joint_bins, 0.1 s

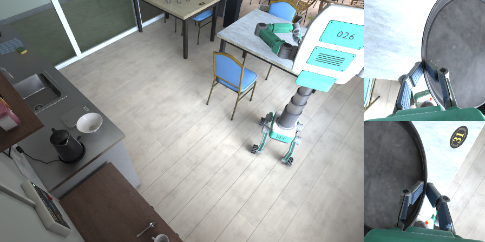R joints 84 48 95 113 70 62 78, 554 -171 1008, 43 35 -83, -6 -91 -41, 5. L joints 88 48 90 113 71 58 78, 555 170 1008, 43 -36 -82, 4 -91 42, 5. Torso joints 357. Base. Camera -1733 415 2305, 55 26 -80, 41 -91 -1

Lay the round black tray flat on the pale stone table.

123 123 126 115 129 122 120 0 123 123 126 115 130 121 120 1 127 128 128 128
